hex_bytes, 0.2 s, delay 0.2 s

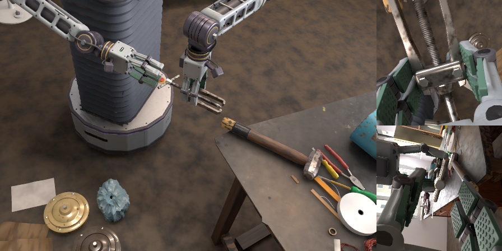R -27 786 826, 91 15 -37, -11 98 14, 46. L 98 798 775, 3 100 -2, -38 0 -93, 60. Camera 996, 8 78 62, 99 -10 0

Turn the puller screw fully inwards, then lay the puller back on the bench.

80380479D80080080095DA1384B8A27DB83E8908DD
